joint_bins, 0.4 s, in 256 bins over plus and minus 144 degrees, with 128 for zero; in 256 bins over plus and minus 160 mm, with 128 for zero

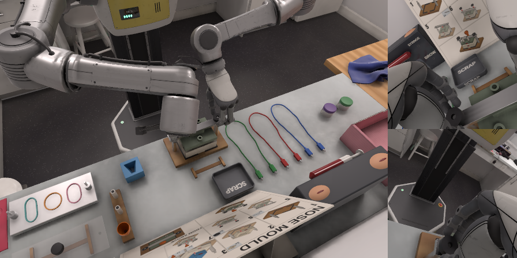R joints 86 37 -77 82 129 -93 -101, 591 -70 114, 0 0 -100, -95 32 0, 27, tips 15 29 134, 27 71 136, 7 72 135, -11 47 60. L joints 80 49 -86 128 45 -88 109, 592 77 114, -1 0 -100, -99 -13 1, 27, tips 15 -28 134, 26 -72 135, 6 -71 136, -11 -47 60. Torso joints 679. Base. Camera 1002 -201 716, -53 26 -81, 42 91 1

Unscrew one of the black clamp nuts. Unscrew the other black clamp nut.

127 139 125 142 124 155 161 85 127 126 127 127 130 128 128 128 128 128 125 136 129 136 125 126 134 160 87 83 127 129 128 128 127 128 128 125 128 128 130 134 131 128 128 128
